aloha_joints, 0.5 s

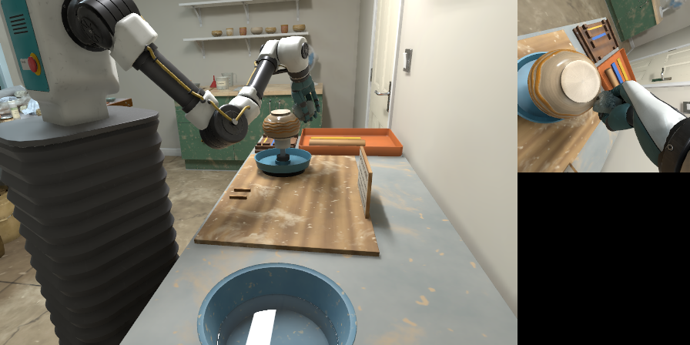R joints 27 26 103 30 -97 -38, 514 -377 189, 5 -37 -93, 78 59 -20, 0, tips 16 47 121, 23 58 125, 4 57 125, -12 53 121, -27 55 109. Torso joints 449. Base. Camera -405 -890 412, 73 58 -36, 60 -80 -5
[0.466, 0.461, 1.798, 0.521, -1.698, -0.666, 0.00, 0.016, 0.047, 0.121, 0.023, 0.058, 0.125, 0.004, 0.057, 0.125, -0.012, 0.053, 0.121, -0.027, 0.055, 0.109, 0.449, 0.000, 0.000, 0.000]

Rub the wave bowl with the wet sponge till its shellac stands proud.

[0.648, 0.385, 1.461, 0.632, -1.727, -0.932, 0.00, 0.018, 0.066, 0.111, 0.020, 0.041, 0.118, 0.005, 0.049, 0.121, -0.012, 0.052, 0.121, -0.027, 0.055, 0.109, 0.449, 0.000, 0.000, 0.000]
